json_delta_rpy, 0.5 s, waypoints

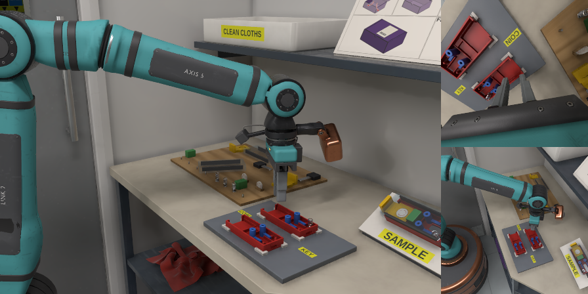R 593 -274 65, 0 -1 -100, 50 87 -1, 23. Camera -48 -973 482, 54 78 -31, 82 -57 -2

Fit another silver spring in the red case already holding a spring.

{"arm": {"position": {"x": 0.0, "y": 160.4, "z": -7.3}, "rotation": {"roll": 0.5, "pitch": 0.2, "yaw": 26.3}}}
